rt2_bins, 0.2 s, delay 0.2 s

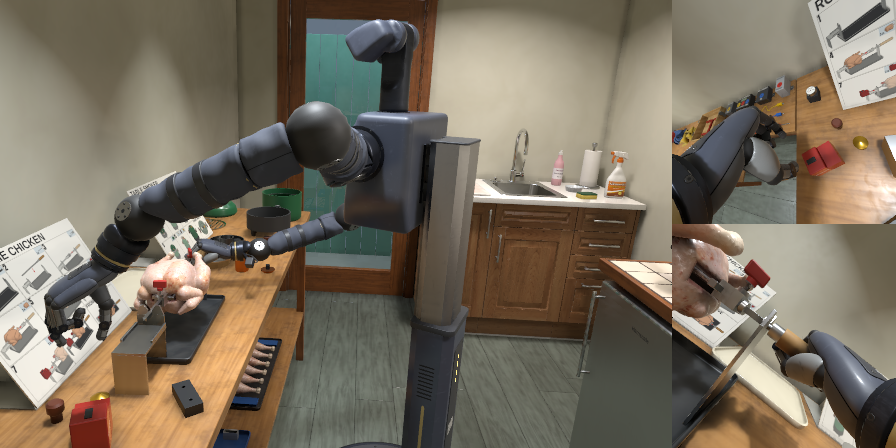R 631 134 82, 60 48 -63, 47 43 77, 0, tips 48 81 83, 20 39 67, 6 37 65, -9 35 64, -20 32 58. L 289 696 215, 0 -1 -100, -64 -77 1, 27, tips 15 -18 124, 15 -75 126, 7 -44 74, -10 -40 66, -21 -39 60. Base. Camera -394 1115 613, 45 -85 -27, -88 -48 4

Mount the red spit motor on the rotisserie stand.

0 128 128 128 128 128 128 255 128 128 128 128 128 128 128 128 128 128 128 128 128 128 128 128 128 128 128 128 128 167 128 133 129 129 121 129 127 128 136 128 128 130 128 128 128 128 128 128
